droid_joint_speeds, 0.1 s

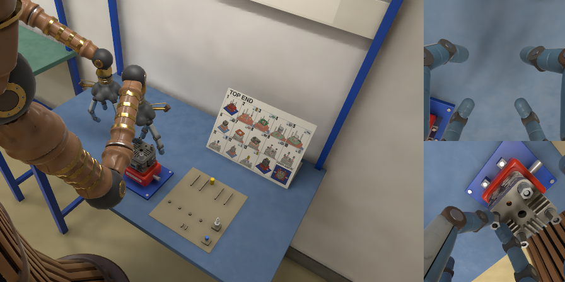R joints -11 16 -37 95 10 -108 -145, 498 124 188, 0 0 -100, -97 -26 0, 9, tips 0 -14 178, 115 0 177, 0 15 179, -116 0 177. L joints 72 70 -129 103 57 -60 -43, 499 396 115, 0 0 -100, -1 100 0, 101, tips 0 60 179, 61 0 179, 0 -60 179, -60 0 179. Torso joints 691. Base. Camera 73 -745 1108, 49 52 -69, 78 -62 9

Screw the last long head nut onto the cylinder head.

[-0.01, 0.00, 0.00, -0.06, 0.00, 0.06, 0.00, 1.00, 0.000, 0.000, 0.000, 0.000, 0.000, 0.000, 0.000, 0.000, 0.000, 0.000, 0.000, 0.000, 0.00, 0.00, 0.00, -0.01, 0.01, 0.00, -0.01, 0.48, 0.000, 0.000, 0.000, 0.000, 0.000, 0.000, 0.000, 0.000, 0.000, 0.000, 0.000, 0.000, 0.000, 0.000, 0.000, 0.00]
